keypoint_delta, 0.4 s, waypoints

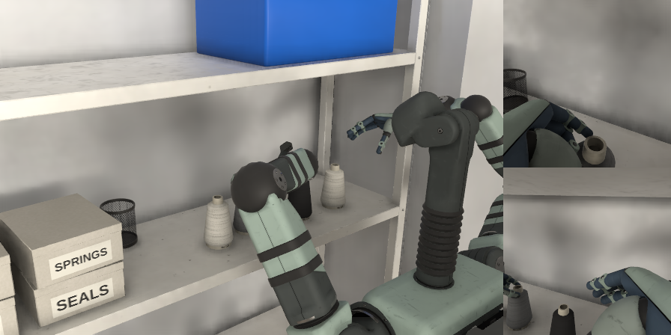R 282 371 1255, -69 64 -33, -58 -23 78, 81, tips 13 -10 103, 18 89 104, 3 90 105, -11 90 102. L -5 480 1218, 12 57 81, 99 1 -15, 25, tips 13 -13 105, 13 -65 105, 5 -36 62, -9 -34 55. Camera 599, 0 33 94, 100 0 0

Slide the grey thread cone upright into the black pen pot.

R500500501500500499500500499 L500500500490500502510500499t500492500i500507500m500500500r500500500
